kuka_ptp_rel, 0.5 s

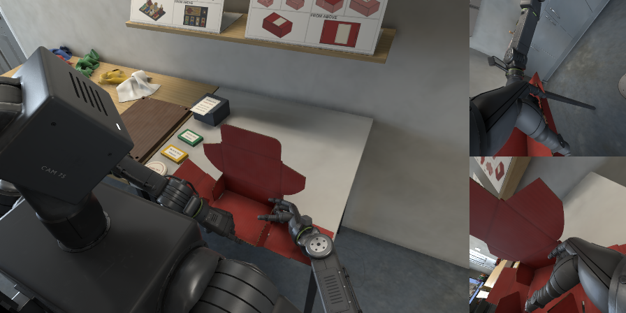R joints 3 42 -29 104 109 -26 24, 449 -91 87, -5 100 -7, 96 3 -26, 55, tips 13 -10 103, 11 78 106, 5 37 62, -8 34 56, -18 33 50. L joints 62 37 -98 131 33 -54 15, 328 -11 58, 26 4 -97, -9 100 1, 61, tips 13 11 103, 13 -89 104, 5 -36 62, -8 -34 56, -18 -33 50. Torso joints 716. Base. Camera -62 -314 817, 62 38 -69, 46 -89 -8

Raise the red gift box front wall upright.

R: PTP_REL {A1 0.03, A2 0.03, A3 -0.03, A4 0.06, A5 -0.05, A6 0.05, A7 0.08}
R: GRIP(60.0)
R: SET_index({index_x 1.2, index_y 0.9, index_z 0.5})
L: PTP_REL {A1 2.46, A2 -0.22, A3 0.92, A4 -3.66, A5 5.22, A6 2.45, A7 -3.60}
L: GRIP(60.6)
